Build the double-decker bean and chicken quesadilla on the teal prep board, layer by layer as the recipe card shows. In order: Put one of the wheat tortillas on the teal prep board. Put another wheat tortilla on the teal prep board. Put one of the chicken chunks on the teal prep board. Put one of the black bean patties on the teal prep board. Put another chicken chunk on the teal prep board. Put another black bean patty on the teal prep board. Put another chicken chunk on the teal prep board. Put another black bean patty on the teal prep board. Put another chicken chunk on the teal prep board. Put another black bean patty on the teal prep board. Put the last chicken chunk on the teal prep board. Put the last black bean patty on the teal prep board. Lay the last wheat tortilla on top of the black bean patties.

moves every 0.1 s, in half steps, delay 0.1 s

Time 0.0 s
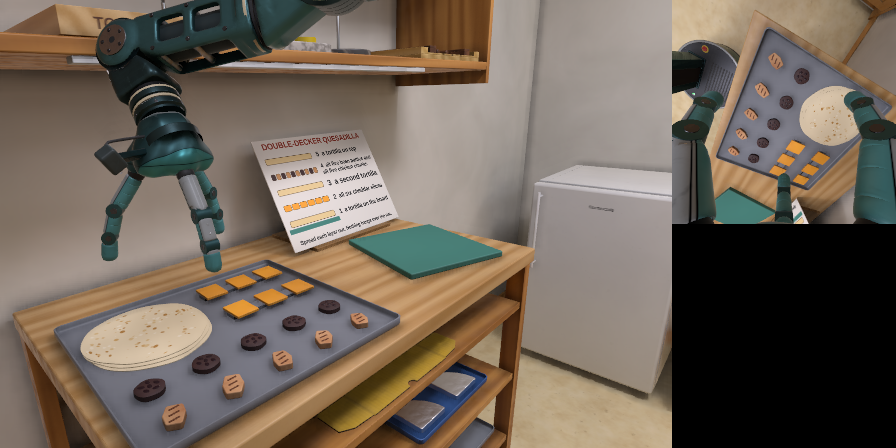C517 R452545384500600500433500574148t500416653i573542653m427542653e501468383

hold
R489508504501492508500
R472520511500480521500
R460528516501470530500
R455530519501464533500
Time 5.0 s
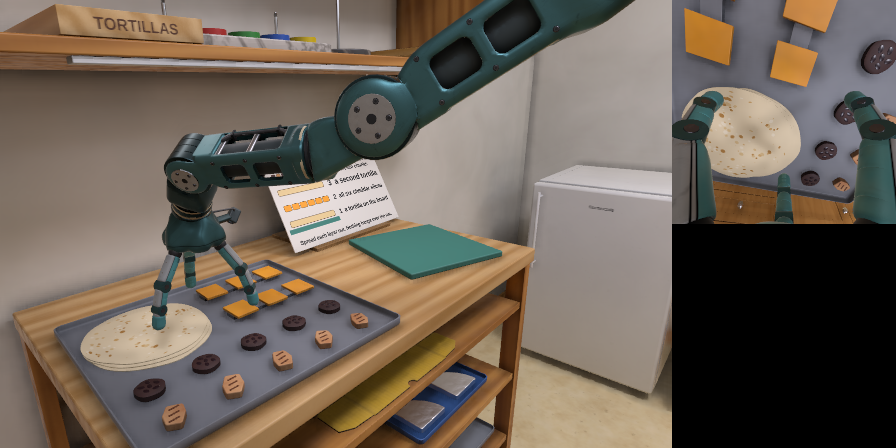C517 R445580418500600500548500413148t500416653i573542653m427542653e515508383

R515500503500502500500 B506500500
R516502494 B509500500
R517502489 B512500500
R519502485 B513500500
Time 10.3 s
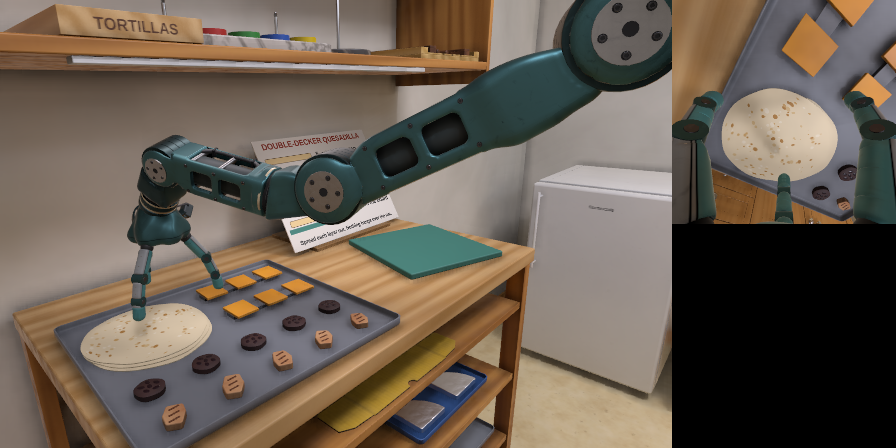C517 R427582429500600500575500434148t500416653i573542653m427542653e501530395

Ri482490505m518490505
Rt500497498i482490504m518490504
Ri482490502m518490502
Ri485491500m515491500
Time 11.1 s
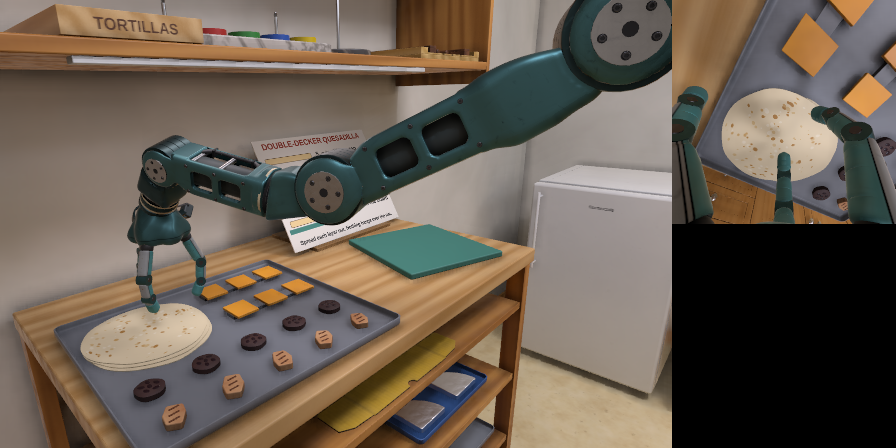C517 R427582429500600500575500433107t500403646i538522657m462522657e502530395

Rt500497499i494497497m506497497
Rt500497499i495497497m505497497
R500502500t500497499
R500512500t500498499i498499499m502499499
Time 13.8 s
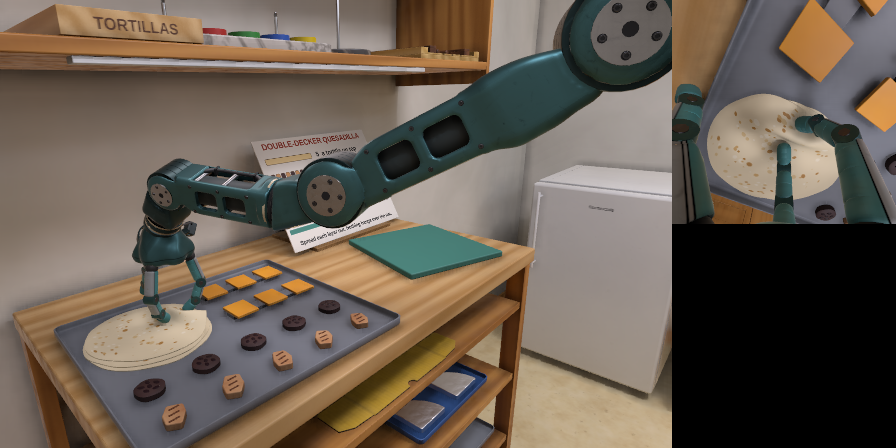C517 R427591430500600500575500433084t500397644i521512653m479512653e502531395

Ri493496501m507496501
hold
Ri492495500m508496501
Ri492495499m509495499
R498502501
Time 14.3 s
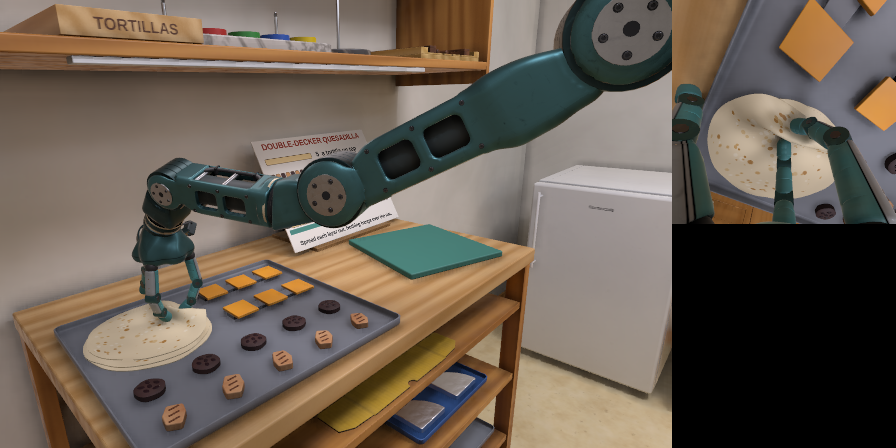C517 R427590430500600500575500433075t500397644i514508654m484509655e502531395

Ri496498499
hold
Rm502499499
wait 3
Ri491495494m509495494
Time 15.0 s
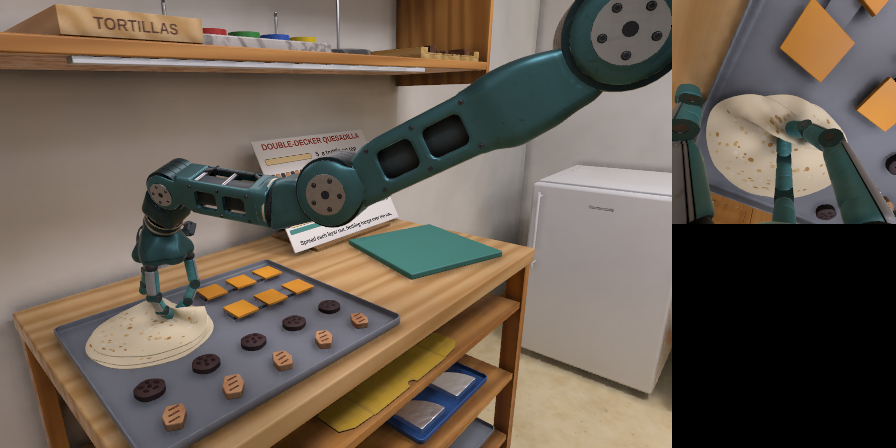C517 R427591430500600500575500433065t500397644i508505652m491505652e502531395

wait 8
R497482497503500497500
R492462491506500495500
R486442483509498492500
R484432477512500490500
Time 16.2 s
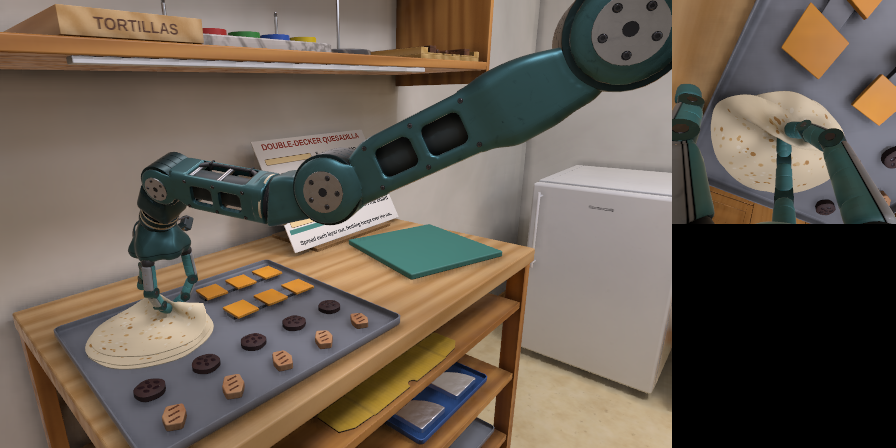C517 R426587429502600502575500433065t500397644i508505652m491505652e501529394

R481426471514500489500
R483428467514500489500
R491432461511500491500
R503436456505500493500
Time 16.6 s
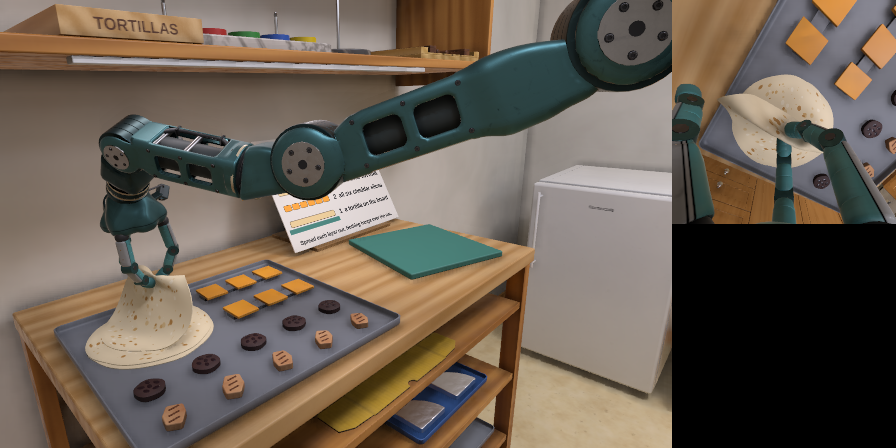C517 R423571423510599512575501434065t500397644i508505652m491505652e494519389

R517442455499500498500
R531446456495500504500
R536448465489500509500
R533450478482500512500
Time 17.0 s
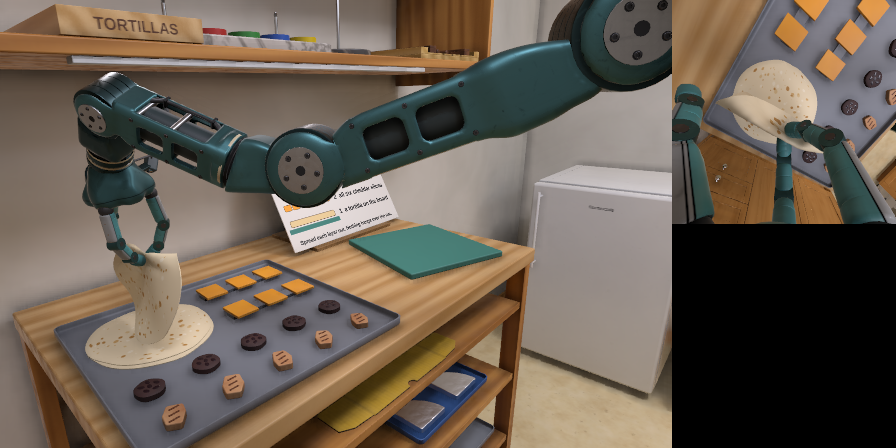C517 R426558413510599513575501434065t500397644i508505652m491505652e495523383

R526458491482500512500
R518468500485500510500
R510484502491500505500
hold
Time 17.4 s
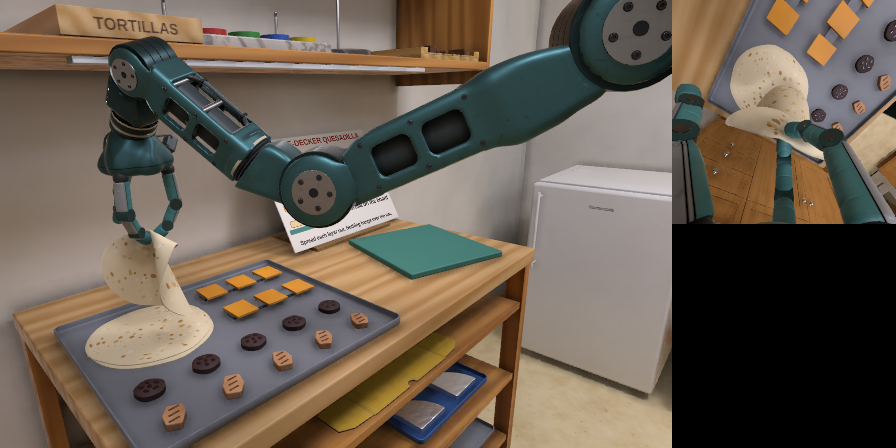C517 R431549410500600502575501434065t500397644i508505652m491505652e498528385

hold
hold
R500498500
hold
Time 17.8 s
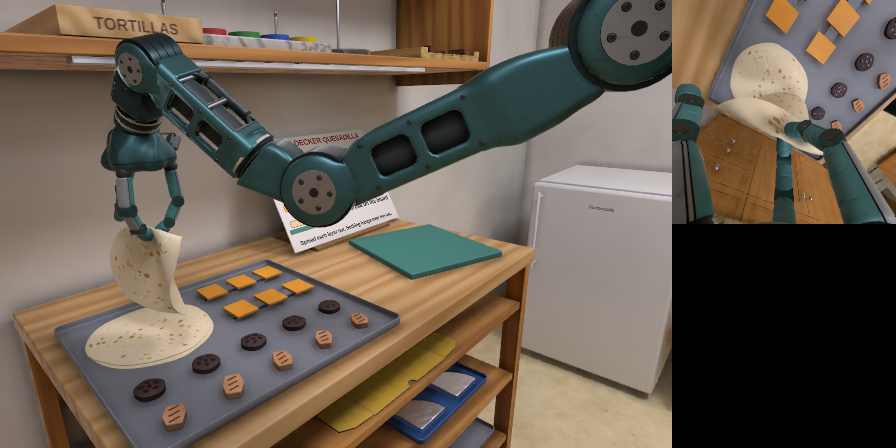C517 R431548410500600500575500434065t500397644i508505652m491505652e498528386

R500498500
hold
hold
hold
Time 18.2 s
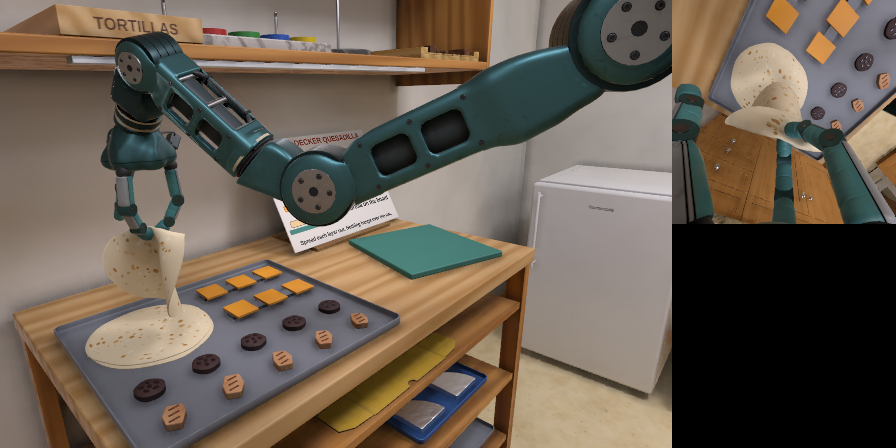C517 R431548410500600500575500434065t500397644i508505652m491505652e498528386

hold
hold
hold
hold
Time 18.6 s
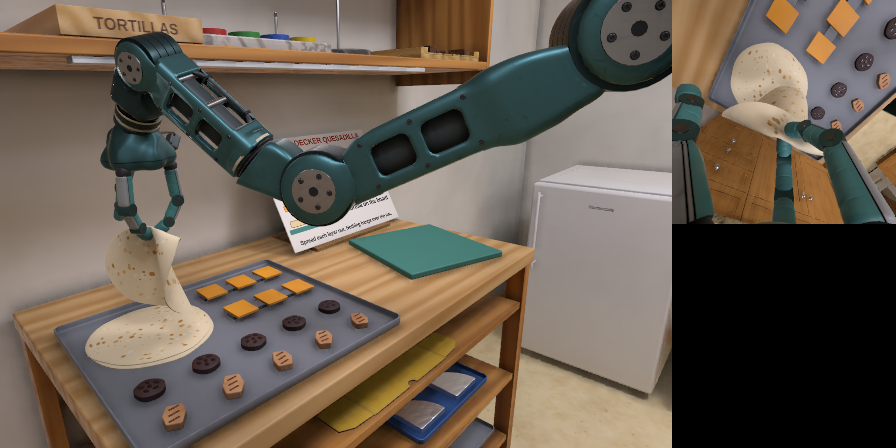C517 R431548410500600500575500434065t500397644i508505652m491505652e498528386

hold
hold
R514500517498502501500
R532500536498506501500
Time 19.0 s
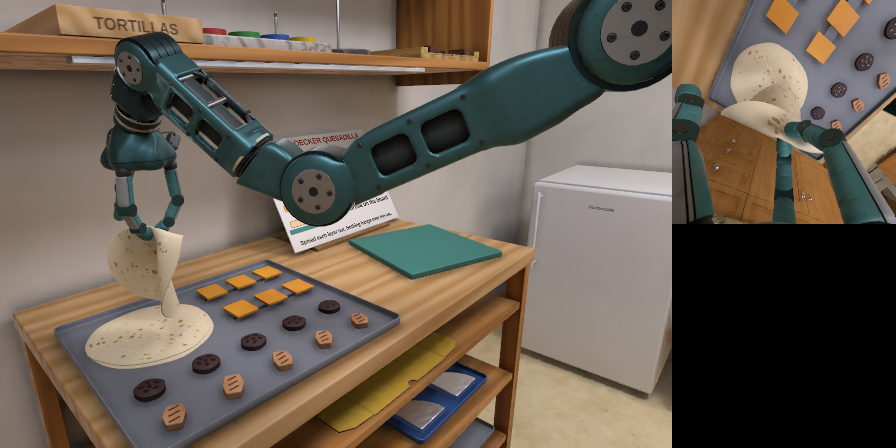C517 R431548410500600500575500434065t500397644i508505652m491505652e498528386

R550502557498512504500
R563504573498514504500
R571504579497514503500
R569502578497516503500
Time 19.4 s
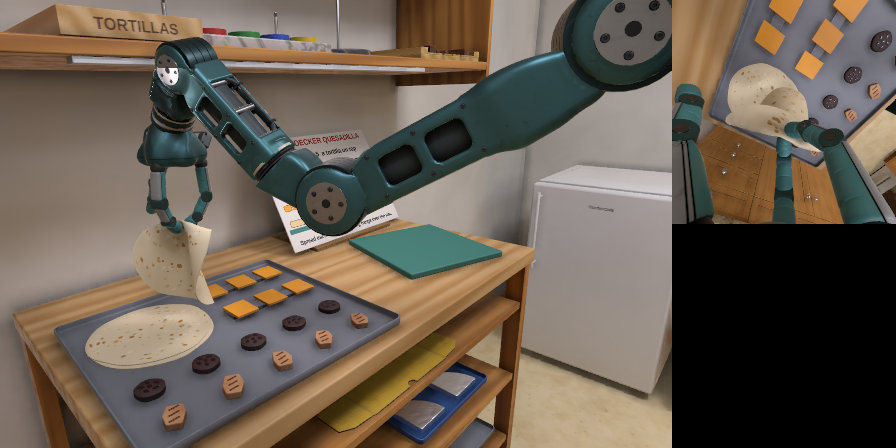C517 R441548421497600499570501428065t500397644i508505652m491505652e503534393

R569504578497516503500
R569504578497516503500
R571502579498516504500
R569502578498514504500
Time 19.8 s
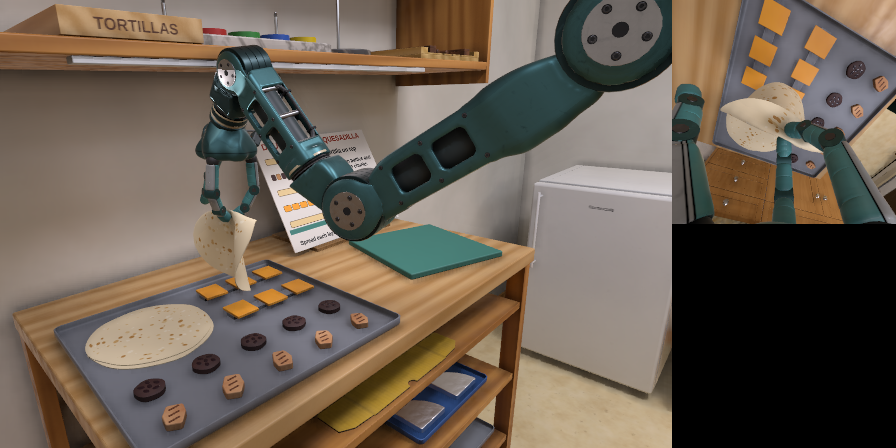C517 R457549438494600497560501420065t500397644i508505651m491505652e511539403

R569504578497514503500
R569504578497516503500
R569504578497516503500
R569504578498516504500
